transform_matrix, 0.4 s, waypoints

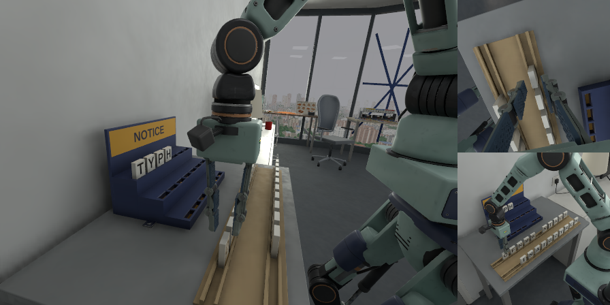R 452 226 92, -1 0 -100, 100 -2 -1, 30. Base. Camera 392 544 312, 18 -94 -28, -98 -21 6
matrix: 0.022 1.000 -0.008 0.452 1.000 -0.022 0.001 0.226 0.000 -0.008 -1.000 0.092; gripper: 0.030
base: 0.000 0.000 0.000

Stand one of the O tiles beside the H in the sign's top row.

matrix: 0.016 1.000 -0.010 0.451 1.000 -0.016 0.009 0.229 0.009 -0.010 -1.000 0.050
